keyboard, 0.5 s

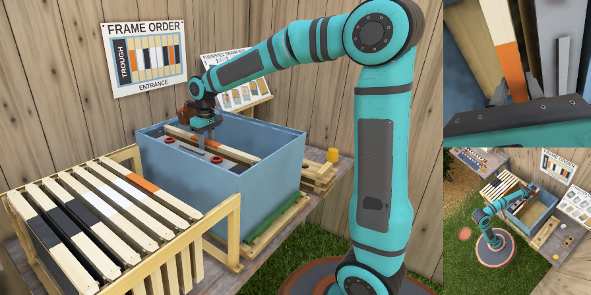R -62 455 946, 0 100 1, -66 0 -75, 37. Base. Camera 716, -1 44 90, 100 1 0

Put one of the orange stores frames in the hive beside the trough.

> r15
